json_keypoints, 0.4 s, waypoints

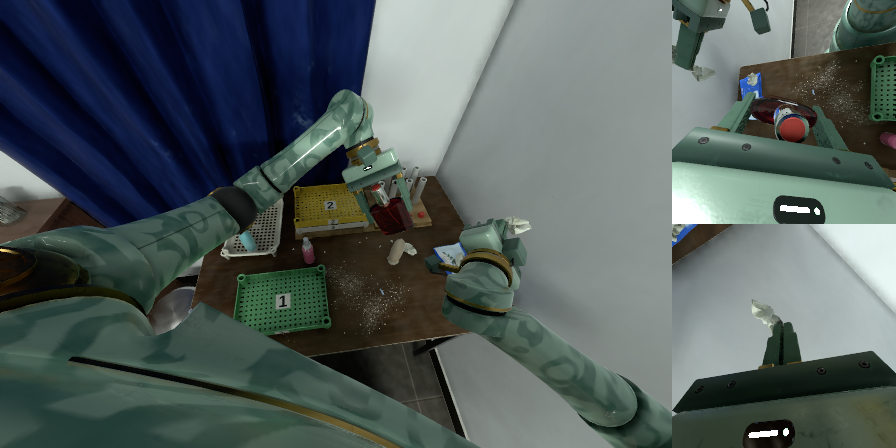R 494 -158 284, 94 -26 -20, 33 72 61, 2. L 465 53 265, -30 -60 -74, -33 79 -51, 76. Base. Head 24 53. Camera 127 30 637, 56 24 -79, 40 -92 0
{"right": {"points": [380.7, -127.4, 308.7, 490.5, -166.2, 277.5, 497.7, -150.3, 291.1]}, "left": {"points": [501.7, 125.2, 354.0, 449.5, 91.0, 240.8, 481.4, 14.8, 289.9]}, "base": [0.0, 0.0, 0.000], "head": [0.414, 0.918]}

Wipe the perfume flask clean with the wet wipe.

{"right": {"points": [381.6, -128.0, 307.1, 490.6, -168.6, 275.5, 498.2, -152.7, 289.0]}, "left": {"points": [470.6, 85.4, 252.5, 418.2, 102.9, 137.7, 435.5, 19.4, 149.3]}, "base": [0.0, 0.1, 0.000]}
